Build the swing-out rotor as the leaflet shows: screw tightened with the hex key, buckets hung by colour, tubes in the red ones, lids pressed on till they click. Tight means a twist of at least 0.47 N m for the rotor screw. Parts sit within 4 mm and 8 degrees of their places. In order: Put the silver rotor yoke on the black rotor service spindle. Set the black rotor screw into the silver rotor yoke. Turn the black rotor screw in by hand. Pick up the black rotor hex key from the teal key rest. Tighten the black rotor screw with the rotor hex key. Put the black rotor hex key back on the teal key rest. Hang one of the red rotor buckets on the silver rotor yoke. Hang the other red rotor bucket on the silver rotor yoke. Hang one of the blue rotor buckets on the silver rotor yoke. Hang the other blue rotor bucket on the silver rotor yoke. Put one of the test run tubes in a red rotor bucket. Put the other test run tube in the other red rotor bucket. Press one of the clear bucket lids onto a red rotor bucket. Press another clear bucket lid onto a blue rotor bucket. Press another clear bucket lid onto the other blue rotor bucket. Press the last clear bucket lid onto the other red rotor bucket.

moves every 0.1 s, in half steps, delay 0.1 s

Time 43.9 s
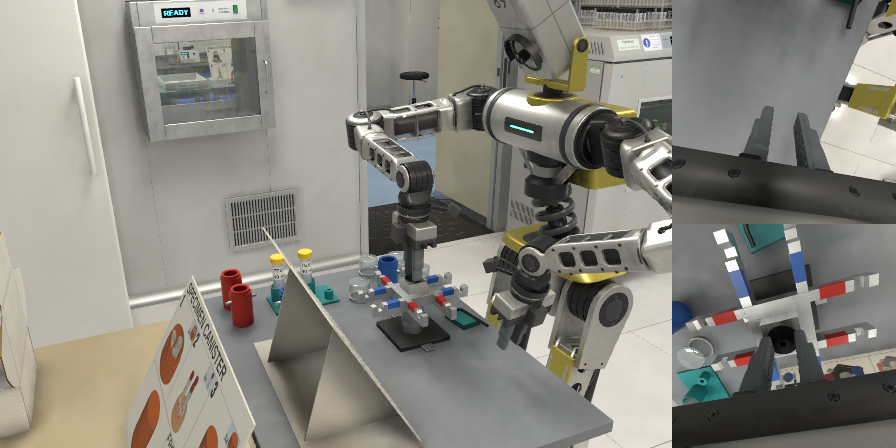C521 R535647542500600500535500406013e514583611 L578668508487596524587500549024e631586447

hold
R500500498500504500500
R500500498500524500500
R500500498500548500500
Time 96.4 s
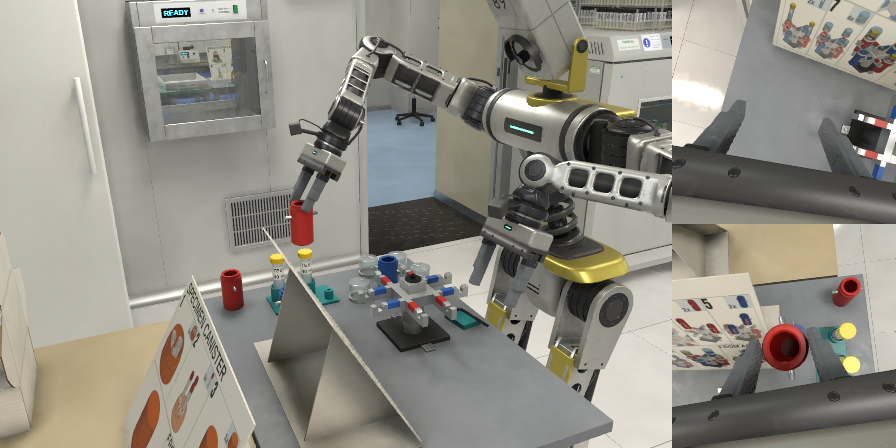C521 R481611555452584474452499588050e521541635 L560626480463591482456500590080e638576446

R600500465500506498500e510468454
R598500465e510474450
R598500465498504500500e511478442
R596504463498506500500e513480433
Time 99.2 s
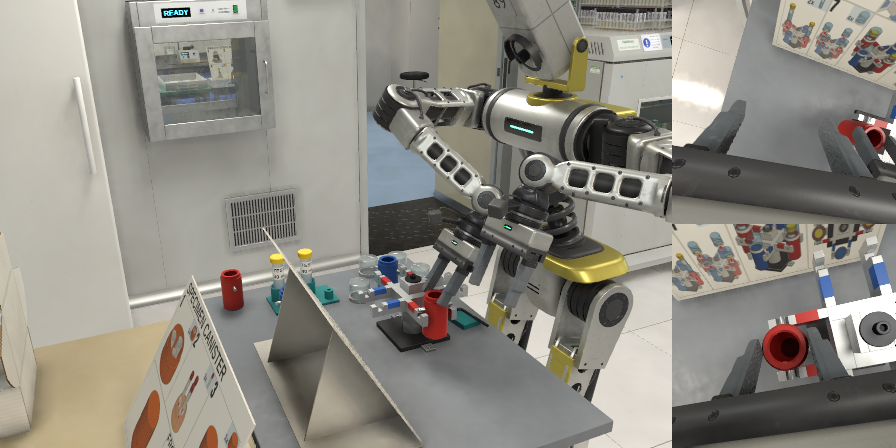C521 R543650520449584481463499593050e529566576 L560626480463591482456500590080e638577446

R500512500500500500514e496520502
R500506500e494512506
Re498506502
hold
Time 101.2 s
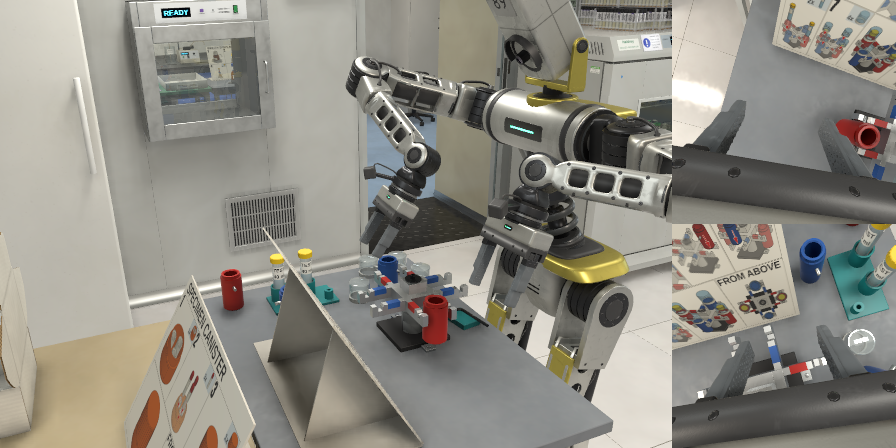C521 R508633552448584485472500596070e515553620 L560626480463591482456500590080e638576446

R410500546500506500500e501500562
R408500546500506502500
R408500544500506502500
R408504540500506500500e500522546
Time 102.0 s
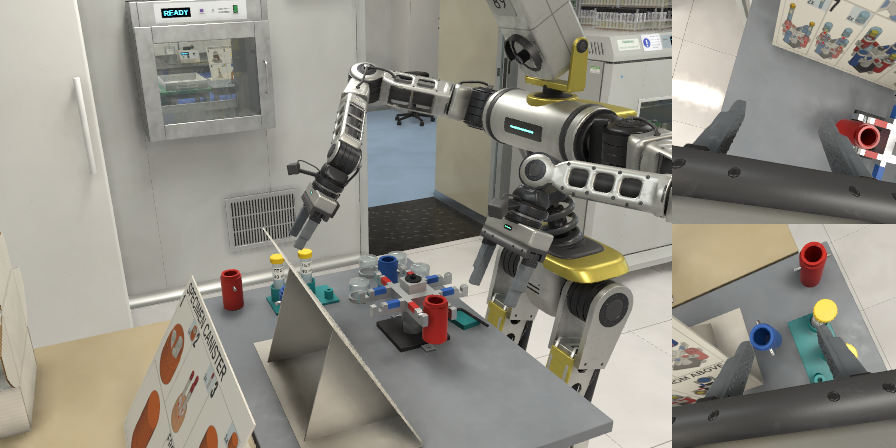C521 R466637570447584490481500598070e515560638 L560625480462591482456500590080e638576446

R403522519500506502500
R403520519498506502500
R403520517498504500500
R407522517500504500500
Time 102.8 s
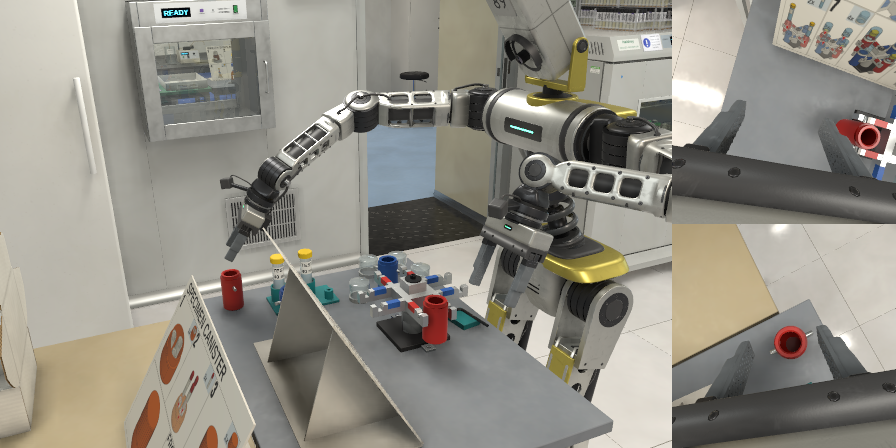C521 R430646578446584494488500599070e512575625 L560626480463591482456500590080e638576446

R494506498
hold
hold
hold
R500510500
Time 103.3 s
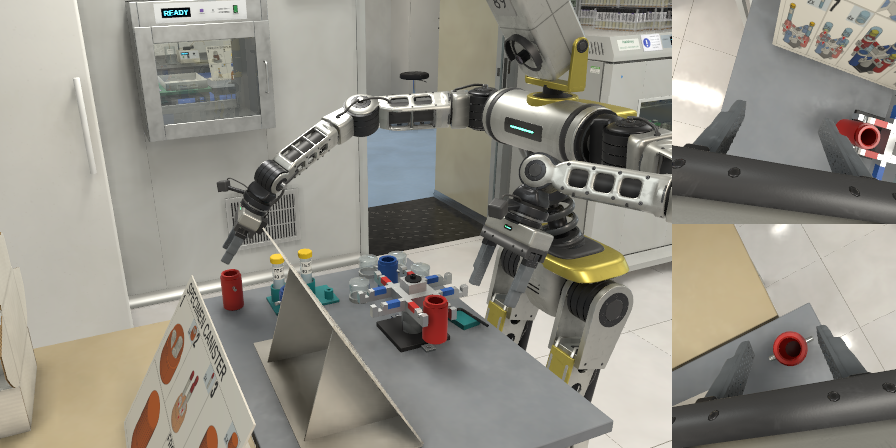C521 R430647578446584493488500599070e512576624 L560626480463591482456500590080e638576446

R502520500
R502534500
R502544500
R502546500
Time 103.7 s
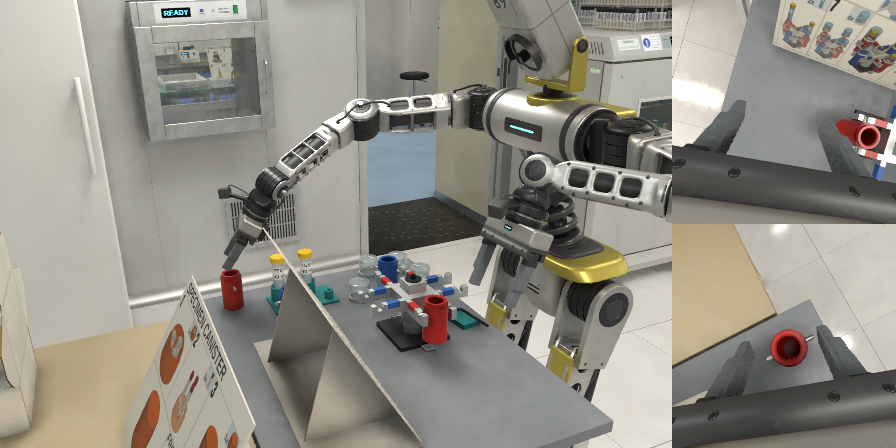C521 R430654578446584493488500599070e512581623 L560626480463591482456500590080e638576446

R500540500
R498528500
R500516498
R500506500
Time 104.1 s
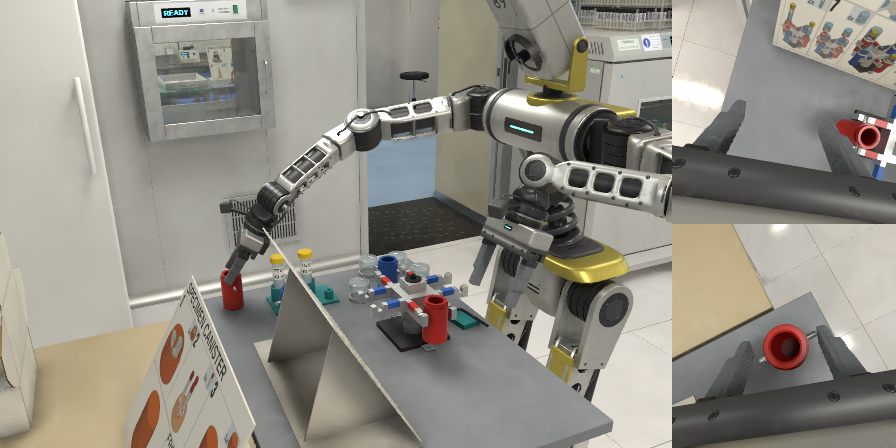C521 R430661578446584493488500599070e513585621 L560626480463591482456500590080e638576446

hold
hold
R500500500500502498460
R500500500500502498460
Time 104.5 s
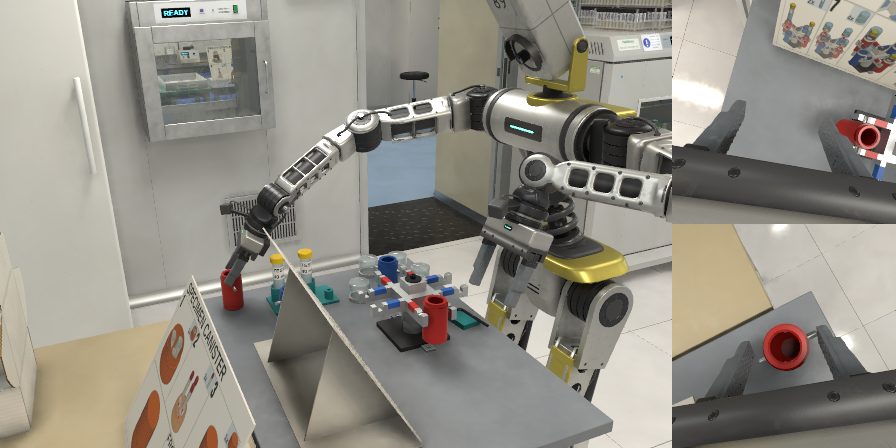C521 R430661578446584494488500599062e513585620 L560626480463591482456500590080e638576446

R500502500500500500460
R500502500500498500490
R500502500500500500490
R500502500500500500490
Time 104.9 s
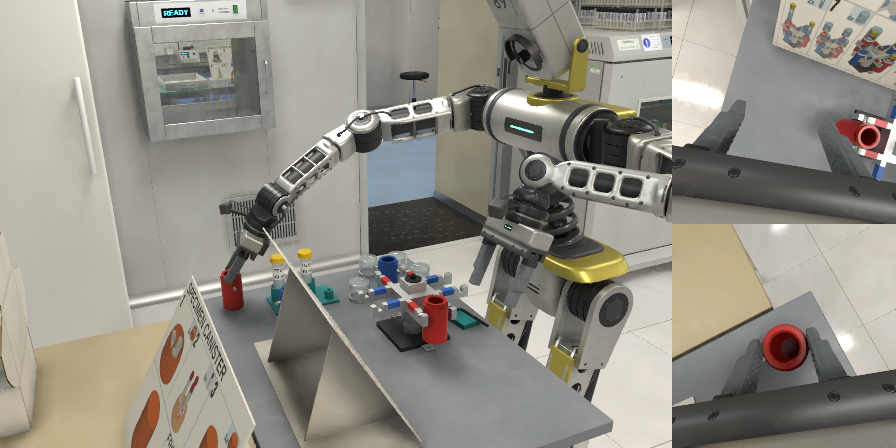C521 R430661578446584493488500599048e513585620 L560626480463591482456500590080e638576446

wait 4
R502494500
R502484500
R504462498500494500500
R510442496498486502500e492454534
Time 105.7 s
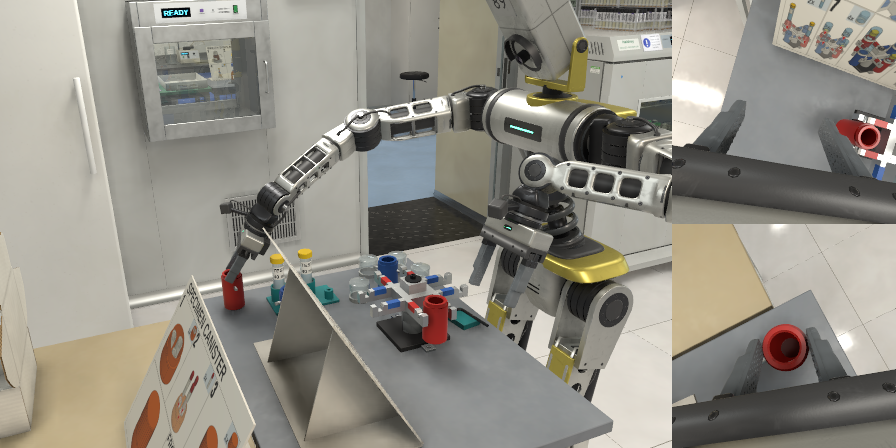C521 R430659578447584493487500599048e512582623 L560626480463591482456500590080e638576446

R518426495500478502500
R524418493500472500500
R526412491500468500500
R530414491500466500500
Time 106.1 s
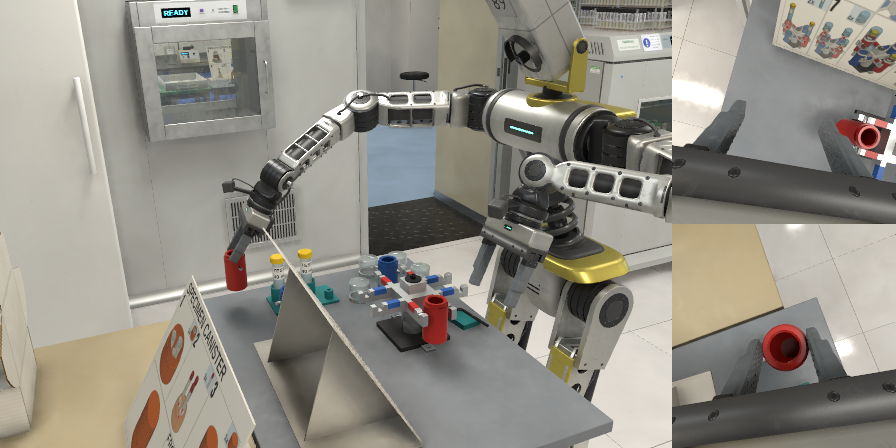C521 R435643577448584484470500595048e513571634 L560626480463591482456500590080e638577446

R534420492498466500500
R541428490498466500500
R555444489500464500500
R569464487500464500500
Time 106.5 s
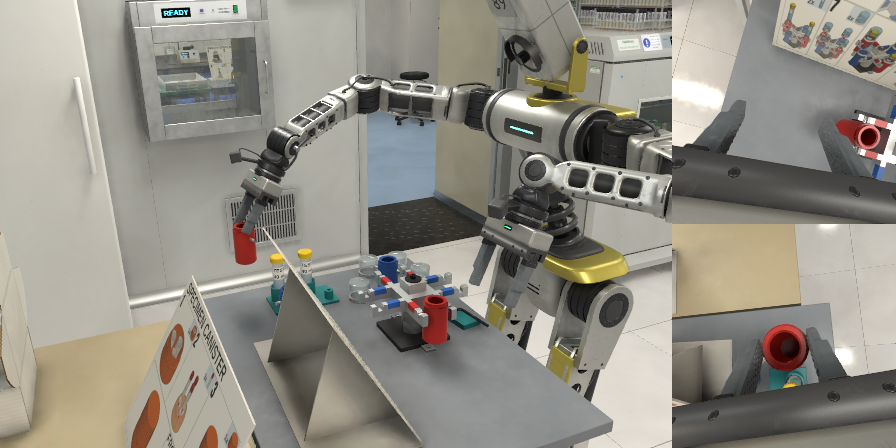C521 R443627575454584470446500584048e516564645 L560626480463591482456500590080e638577446

R579482486500466500500e518486545
R587494486500466500500e518490543
R591498486500466500500e518500543
R593498487500466500500e516502537
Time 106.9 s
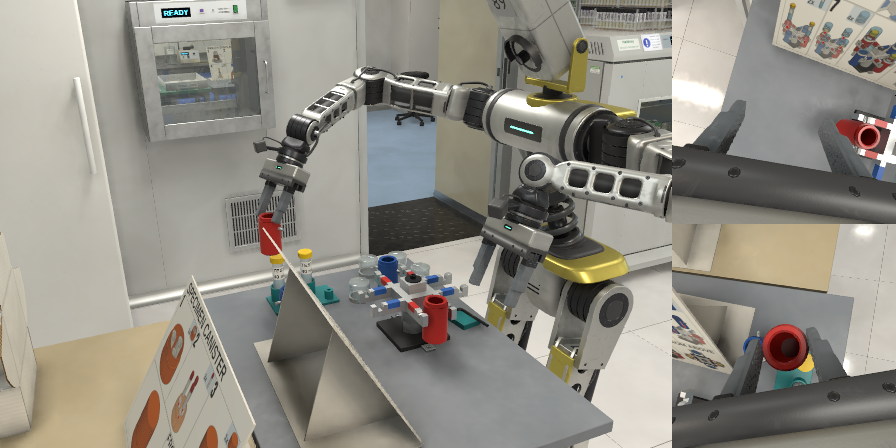C521 R461624572463584460426500567048e520563655 L560625480463591482456500590080e638576446

R593498487500464500500e516500533
R593498485500464500500e515504529
R593500487498466500500e513506523
R593500487498466500500e513504523
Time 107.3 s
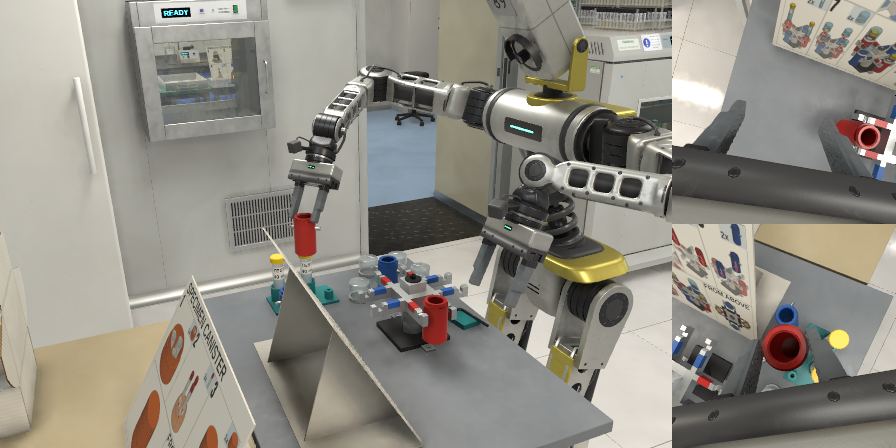C521 R482623569475584452411499545048e524563661 L560626480463591482456500590080e638576446

R595498489500464498500e511500519
R595498489500464498500e508500510
R593502489500466500500
R591504488500466500500
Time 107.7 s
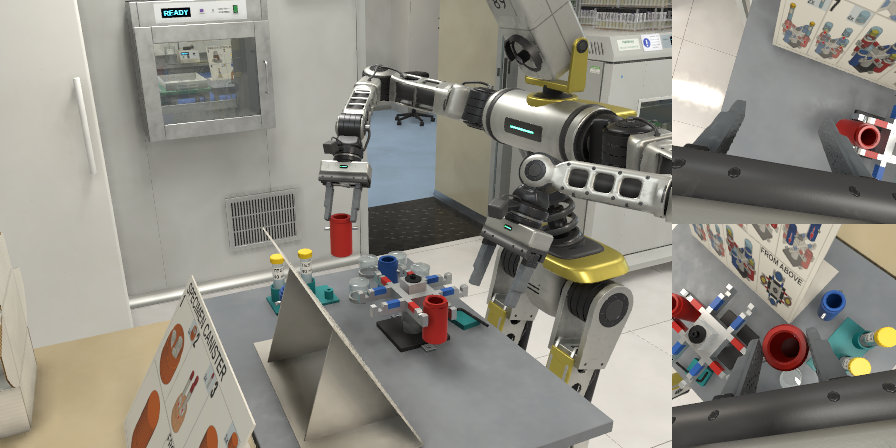C521 R503623566489584447402500520048e526564664 L560625480463591482456500590080e638576446

R587512490500466500500
R581518490500468500500
R567524491500474500500
R550528494500482500500
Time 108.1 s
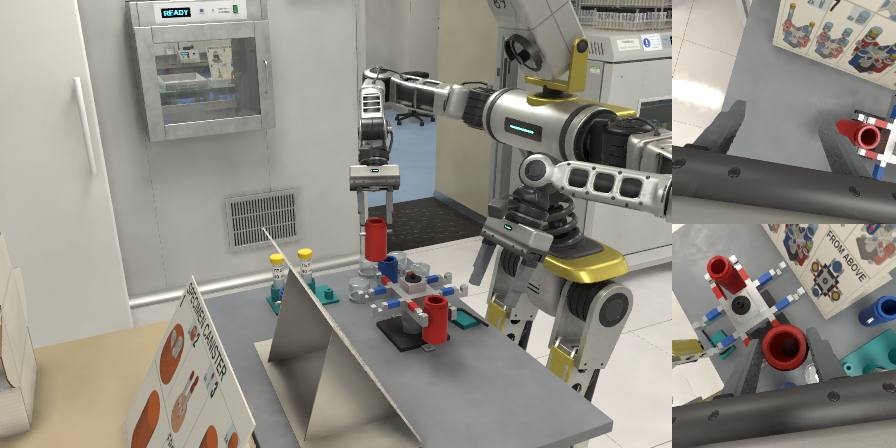C521 R521627563502584446400500495048e525566663 L560626480463591482456500590080e638576446

R530524497500488498500e494502492
R512514501
R502506500
hold
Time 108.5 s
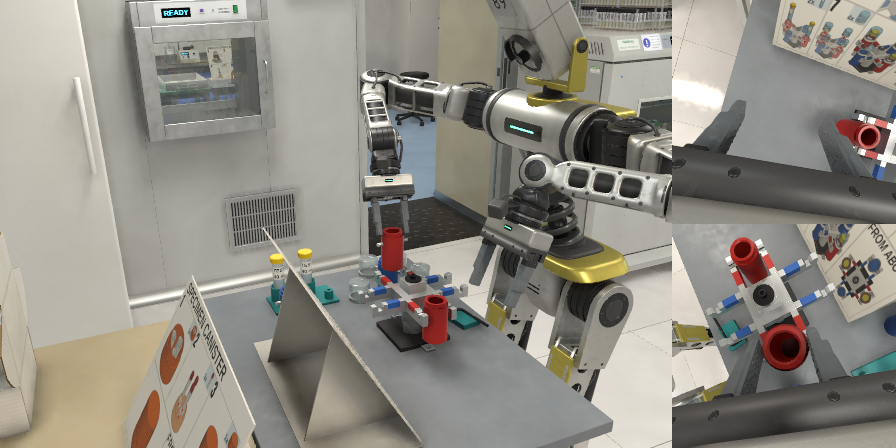C521 R526631563507584446401500488048e524566662 L560626480463591482456500590080e638576446

hold
hold
R500500500
R502504500
R502512502
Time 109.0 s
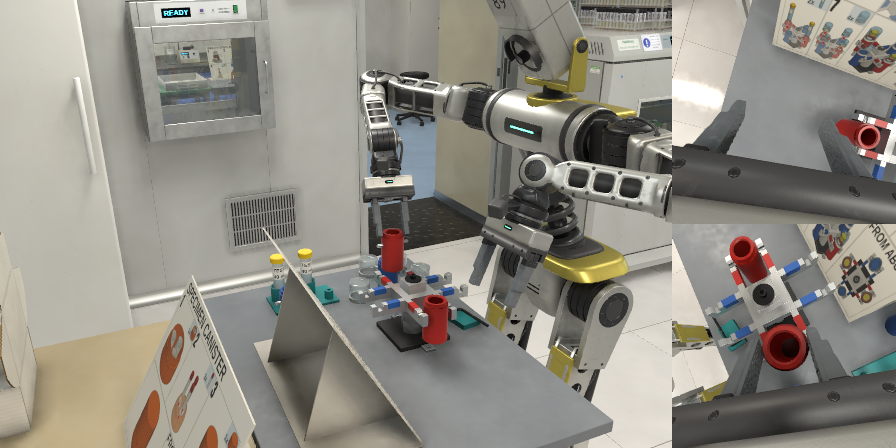C521 R527632563507584446401500488048e524566662 L560626480463591482456500590080e638576446

R502520502502502500500
R500532500
R500542500
R500550500
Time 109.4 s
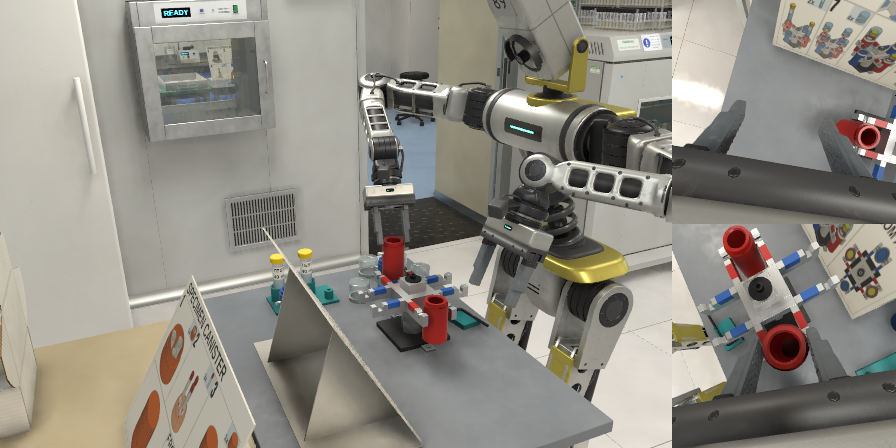C521 R527639563506584447401500489048e522569660 L560626480463591482456500590080e638576446

R500554502
R500548500
R500536500e494512490
R500522502
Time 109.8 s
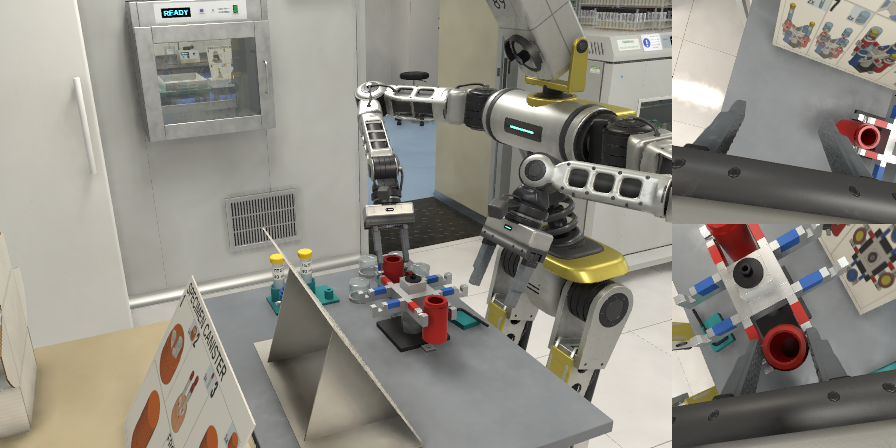C521 R527650563506584447401500489048e521574658 L560626480463591482456500590080e638577446

R500512500500500500516
R500506500
R500506500
hold
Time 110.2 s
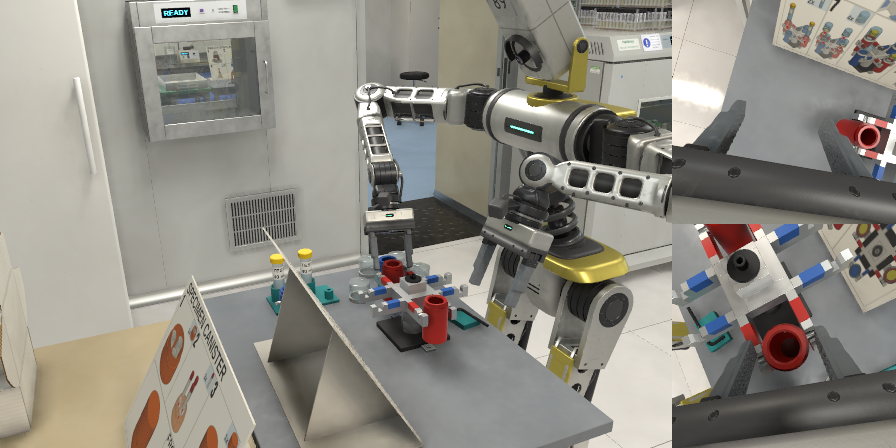C521 R527652563506584447401500489064e521575657 L560626480463591482456500590080e638577446

hold
hold
hold
hold
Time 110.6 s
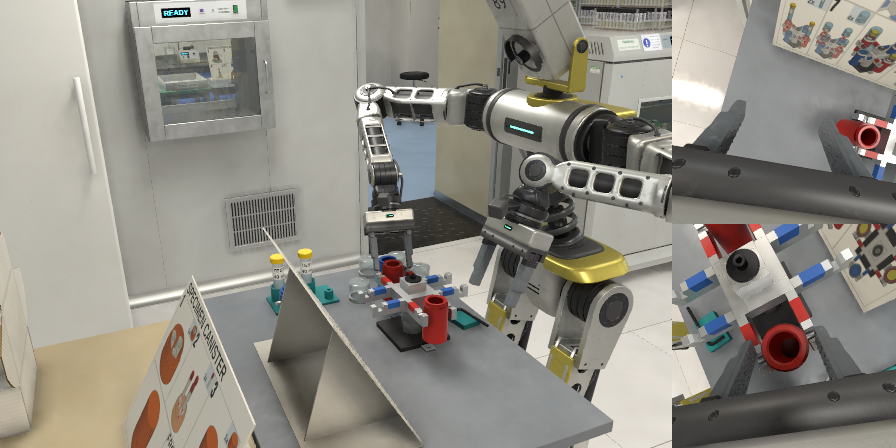C521 R527652563506584447401500489064e520575657 L560626480463591482456500590080e638577446

R500492500
R500482500
R492470500
R478462497500502500506
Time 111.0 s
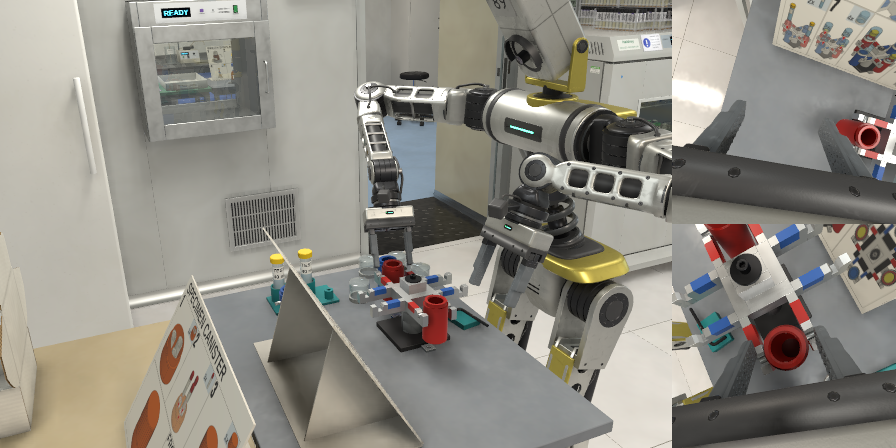C521 R526648563506584447401500489064e521573658 L560626480463591482456500590080e638577446

R456460494500504500500
R436466491502506500500
R421472486502506500500e493482484
R411482486504506500500
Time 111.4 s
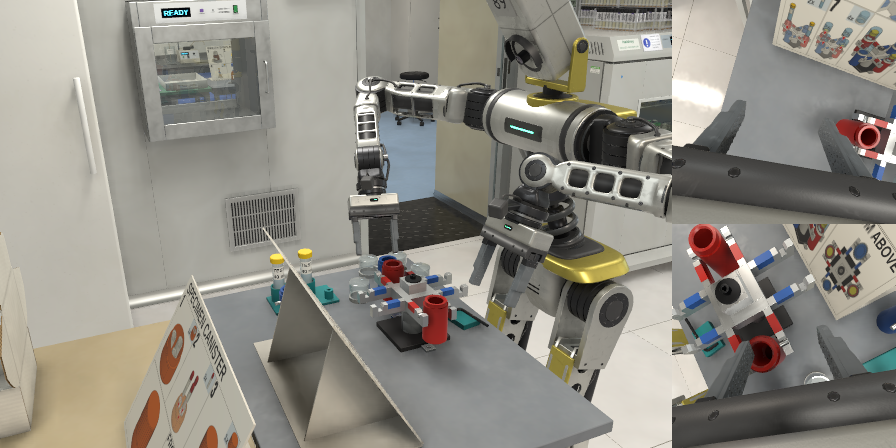C521 R513640561504585447400500493070e521569657 L560626480463591482456500590080e638577446

R407490485504508502500
R405496483502508500500
R405502485502508500500
R405508485502508502500
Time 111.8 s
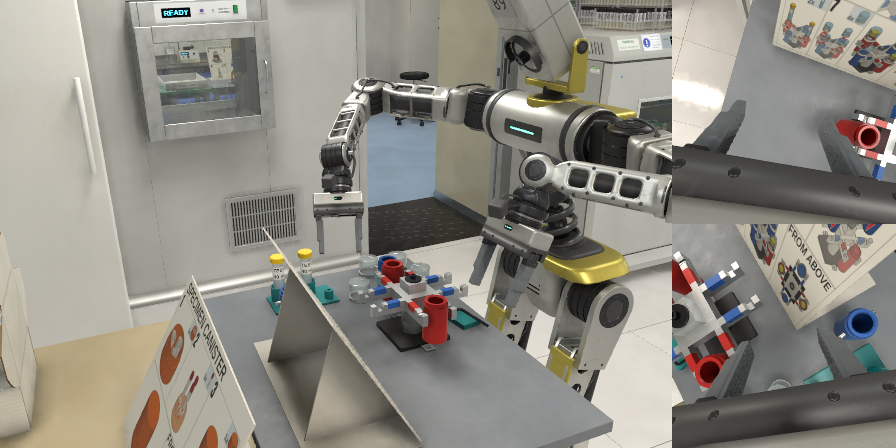C521 R492639558501586449400501498070e517571650 L560625480463591482456500590080e638577446

R407516485504508502500
R411524486504508500500
R426528488502508500500
R444528491
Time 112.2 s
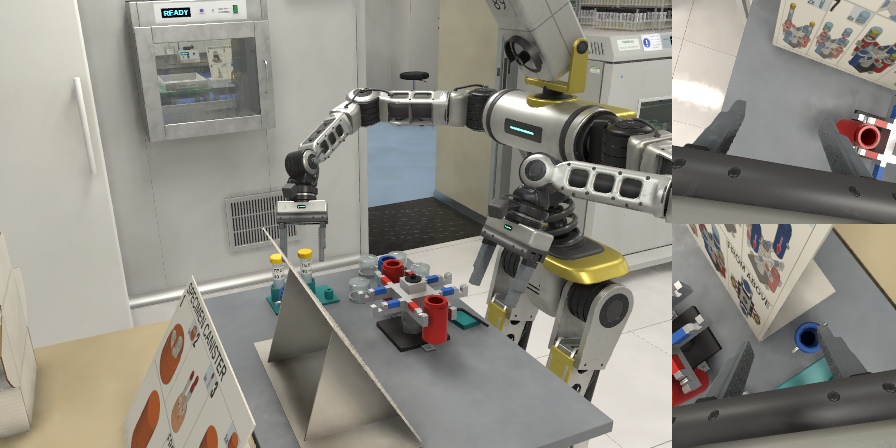C521 R473644555499587451400501504070e514576638 L560626480463591482456500590080e638577446

R464522496500504502500
R484516499
R494508500
hold
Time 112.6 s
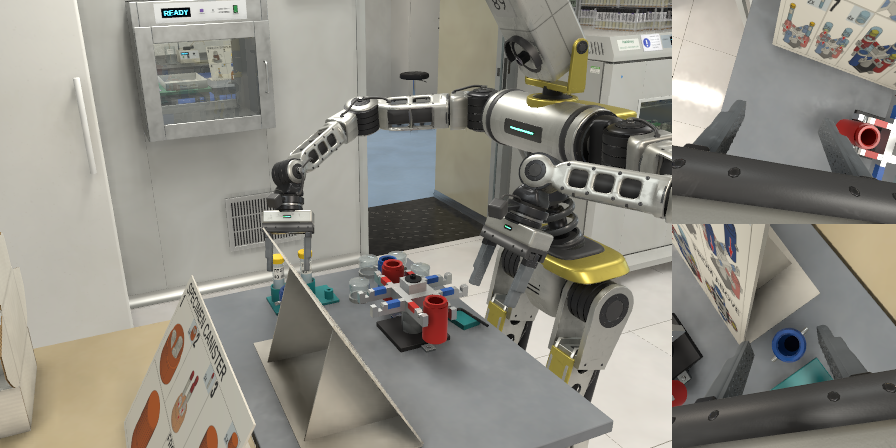C521 R468648554498587451400500506070e513579635 L560626480463591482456500590080e638577446

hold
hold
R500508500
R500518500502500500500e500502494
R502534500502502500500e500508492
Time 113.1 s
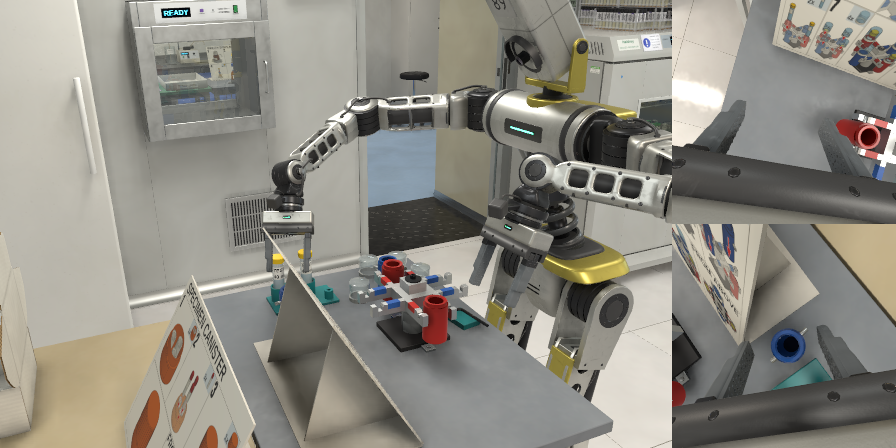C521 R468649554497587451400500506070e513580634 L560625480463591482456500590080e638577446

R502546500e500518490
R502548500
R500540500
R500526500
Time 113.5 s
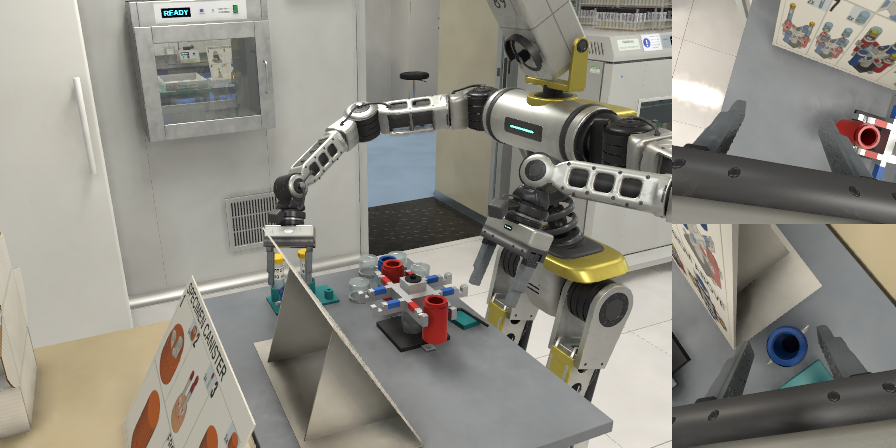C521 R468658554497588452400500507070e513584632 L560626480463591482456500590080e638576446

R500514500
R498506500
hold
hold
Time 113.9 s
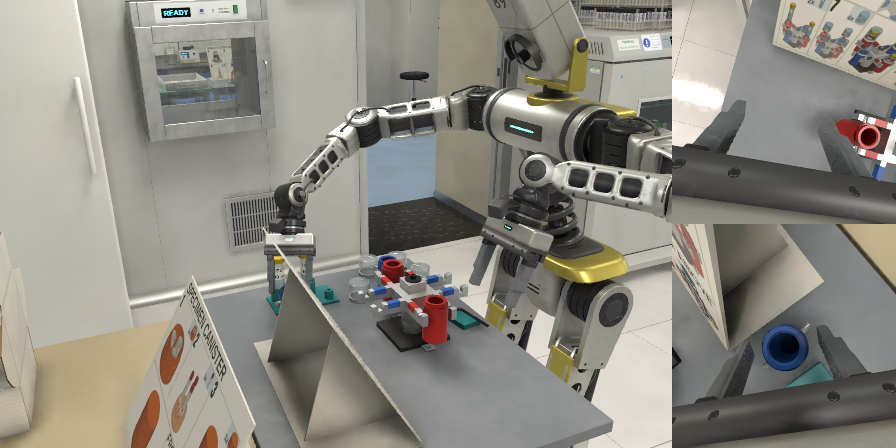C521 R468661554497588452400500507070e513585631 L560626480463591482456500590080e638576446

R502500500500500500460
R502500500500500500460
R500500500500500500460
R500500500500500500490
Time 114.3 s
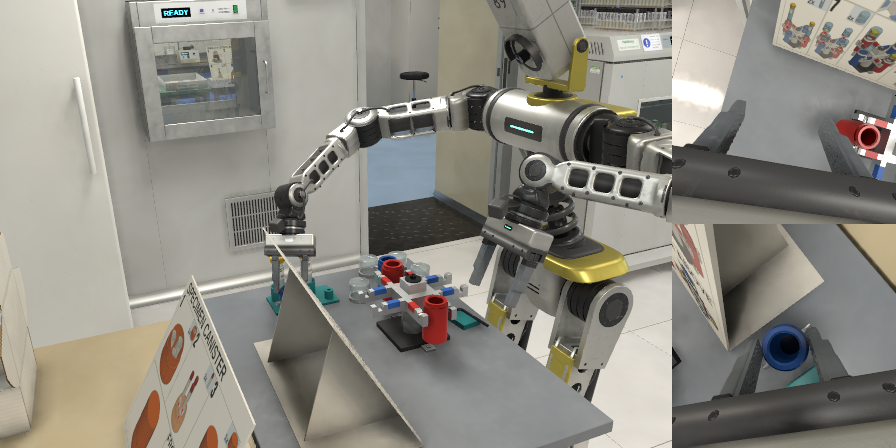C521 R468661554497588452400500507050e513585631 L560626480463591482456500590080e638576446

R500500500500500500490
R500500500500500500490
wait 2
R500492500
R500482500500502500500
R504466502500508502500
R510454504500514502500
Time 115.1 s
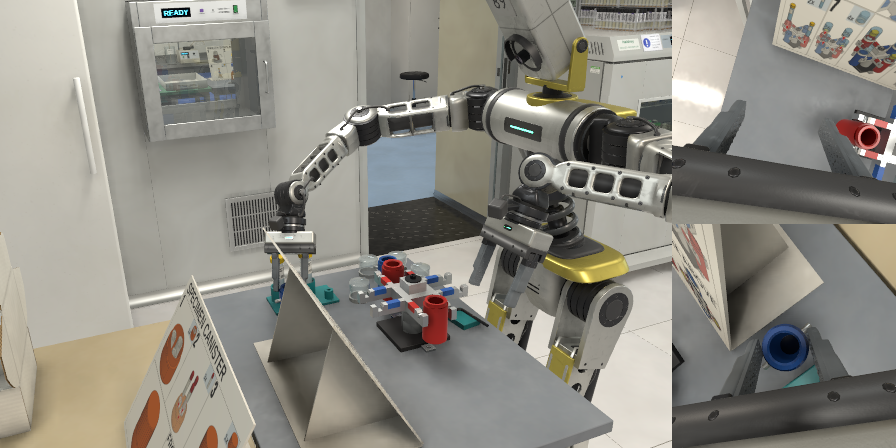C521 R469658554495588452400500509050e513582633 L560626480463591482456500590080e638576446

R518448509500522500500
R521446513500530498500
R525446513498534500500
R527448513498534500500
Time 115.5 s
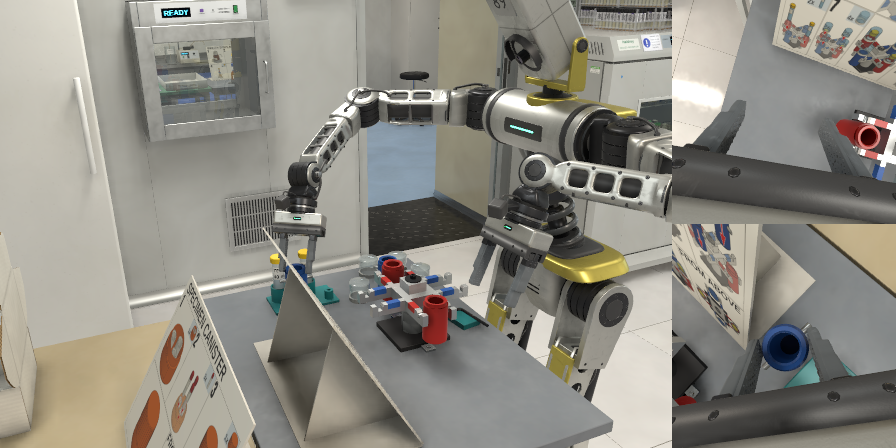C521 R473646557485587454405499530050e514571641 L560626480463591482456500590080e638576446

R527448513500536498500
R525448513500536498500e511444513
R527450513500536500500
R529452511500536500500
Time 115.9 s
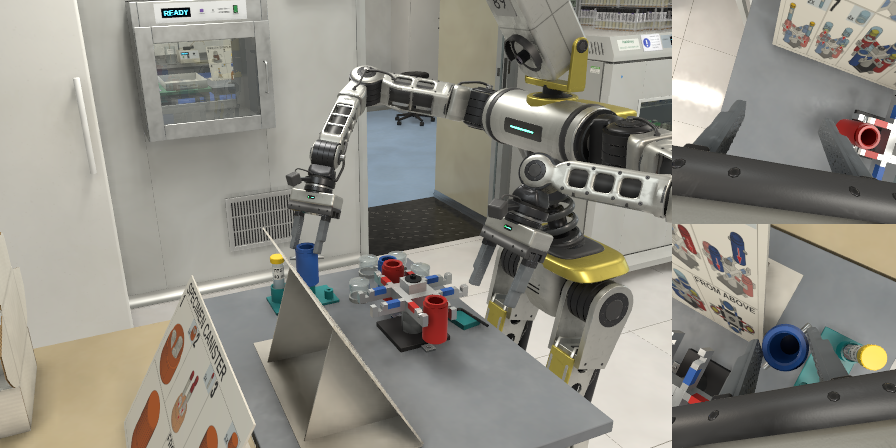C521 R479635560473587460416499554050e517559644 L560626480463591482456500590080e638576446

R534462504500536498500e508476506
R538474496500536498500e500494496
R543486486498536500500
R547494478498536500500
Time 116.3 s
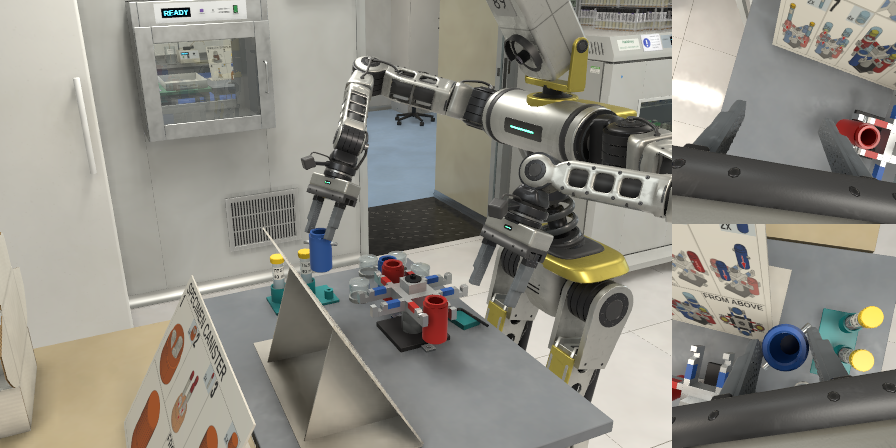C521 R487629559463587468434500575050e517555643 L560625480463591482456500590080e638576446

R551498476500536500500
R553498477500536500500
R553500477498536500500
R551500474498536500500
